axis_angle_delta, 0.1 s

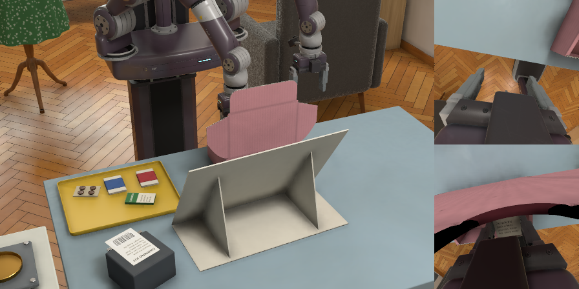R 442 62 112, 1 -1 -100, 0 -100 1, 56. L 309 365 129, 0 0 -100, 0 -100 0, 94. Base. Camera 1915 -528 1044, -80 29 -52, 35 94 -2

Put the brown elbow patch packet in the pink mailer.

right position: 0.5 4.3 -2.2; rotation: 0.97 -0.19 0.13 0.5; gripper: 4.7
left position: 0.0 0.0 0.0
